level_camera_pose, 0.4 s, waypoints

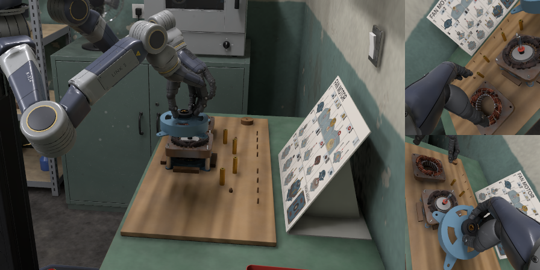R -41 430 1169, 0 100 0, 76 0 65, 35, tips 16 22 124, 21 72 126, 4 72 125, -13 65 122, -28 67 109. L -25 476 1453, 0 100 0, -91 0 41, 96, tips 15 12 123, 21 -101 126, 4 -106 125, -13 -107 122, -28 -104 102. Base. Camera 643, 1 39 92, 100 -2 0
R490608542500600500576500565035t500500500i500500500m500500500r500500500l500500500 L494619613500600500409500541096t500500500i500500500m500500500r500500500l500500500 B500500500

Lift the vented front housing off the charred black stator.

R488609523500600499576500565020t502522495i500485497m501493498 Li501496499l501499500
